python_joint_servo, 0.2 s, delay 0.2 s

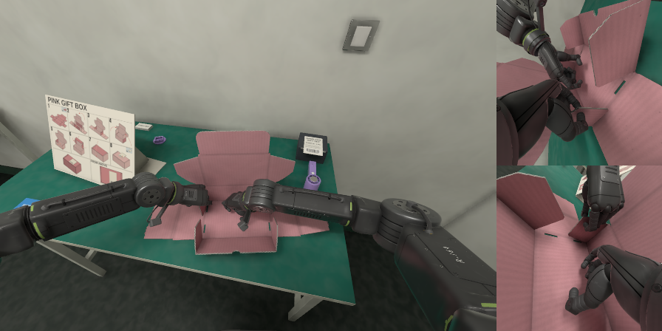R joints 58 25 -86 100 43 -54 30, 468 43 25, -1 -2 -100, 62 78 -2, 26, tips 13 13 91, 13 67 93, 5 37 62, -9 34 55, -18 33 49. L joints 60 58 -85 108 78 -32 -50, 496 154 55, 42 0 -91, -3 100 -2, 0, tips 14 -31 90, 16 -42 91, 5 -38 53, -9 -35 47, -18 -35 43. Torso joints 730. Base. Camera 136 1 602, 70 0 -71, 0 -100 0
right.servo_j([1.019, 0.429, -1.493, 1.745, 0.754, -0.944, 0.517])
right.gripper.move(0.026)
right.move_thumb(0.013, 0.013, 0.091)
right.move_index(0.013, 0.067, 0.093)
right.move_middle(0.005, 0.037, 0.062)
right.move_ring(-0.009, 0.034, 0.055)
right.move_little(-0.018, 0.033, 0.049)
left.servo_j([1.056, 1.015, -1.484, 1.891, 1.361, -0.556, -0.875])
left.gripper.move(0.000)
left.move_thumb(0.014, -0.031, 0.090)
left.move_index(0.016, -0.042, 0.091)
left.move_middle(0.005, -0.038, 0.053)
left.move_ring(-0.009, -0.035, 0.047)
left.move_little(-0.018, -0.035, 0.043)
torso.move(0.730)
base.move(0.000, 0.000, 0.000)

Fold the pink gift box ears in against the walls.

right.servo_j([1.145, 0.612, -1.471, 1.965, 1.034, -0.939, 0.260])
right.gripper.move(0.021)
right.move_thumb(0.014, 0.017, 0.091)
right.move_index(0.014, 0.062, 0.092)
right.move_middle(0.005, 0.037, 0.063)
right.move_ring(-0.009, 0.034, 0.056)
left.servo_j([1.054, 1.015, -1.485, 1.891, 1.356, -0.556, -0.872])
left.move_thumb(0.016, -0.040, 0.085)
left.move_index(0.018, -0.034, 0.085)
left.move_middle(0.005, -0.038, 0.054)
left.move_ring(-0.009, -0.036, 0.047)
left.move_little(-0.018, -0.036, 0.042)
